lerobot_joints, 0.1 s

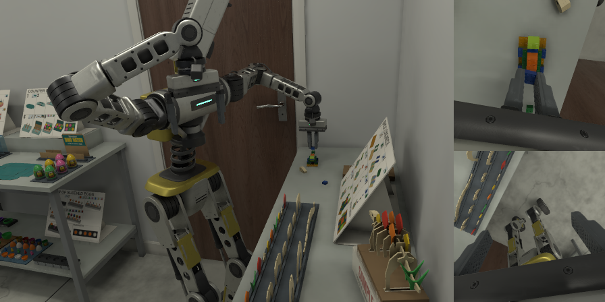R joints 136 59 -99 109 -57 110 -101, 340 -259 418, 0 0 -100, -41 -91 0, 110. L joints 85 111 -107 110 84 -69 104, 230 527 82, 0 0 -100, -97 -25 0, 15. Torso joints 440. Base. Camera 950 -854 651, -62 70 -34, 77 63 -10
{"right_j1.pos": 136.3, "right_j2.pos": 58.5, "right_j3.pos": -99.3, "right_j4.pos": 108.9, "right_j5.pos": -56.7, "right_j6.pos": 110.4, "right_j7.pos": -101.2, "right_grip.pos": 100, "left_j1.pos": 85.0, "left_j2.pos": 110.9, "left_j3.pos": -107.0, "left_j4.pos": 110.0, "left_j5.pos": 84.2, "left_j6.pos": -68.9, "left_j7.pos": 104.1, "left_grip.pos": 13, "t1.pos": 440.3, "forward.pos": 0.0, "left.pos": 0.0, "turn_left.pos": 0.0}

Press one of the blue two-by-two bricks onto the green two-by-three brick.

{"right_j1.pos": 136.3, "right_j2.pos": 58.5, "right_j3.pos": -99.3, "right_j4.pos": 108.8, "right_j5.pos": -56.7, "right_j6.pos": 110.4, "right_j7.pos": -101.3, "right_grip.pos": 100, "left_j1.pos": 85.7, "left_j2.pos": 111.6, "left_j3.pos": -109.2, "left_j4.pos": 106.5, "left_j5.pos": 84.6, "left_j6.pos": -67.2, "left_j7.pos": 107.8, "left_grip.pos": 0, "t1.pos": 439.8, "forward.pos": 0.0, "left.pos": -0.1, "turn_left.pos": 0.0}
